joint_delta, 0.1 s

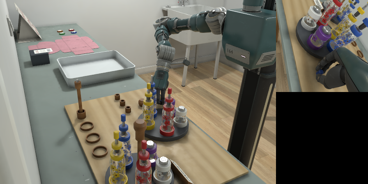R joints 50 69 -75 134 49 -49 27, 386 -116 41, -1 0 -100, 71 70 0, 5, tips 15 36 124, 24 55 126, 6 57 125, -10 40 63, -21 39 57. Torso joints 627. Base. Camera 930 747 621, -39 -79 -47, -90 44 0

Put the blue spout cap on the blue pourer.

R554513515526565465495495t501508498i498494498m500496499r500500498l501500497 T497 B500500500
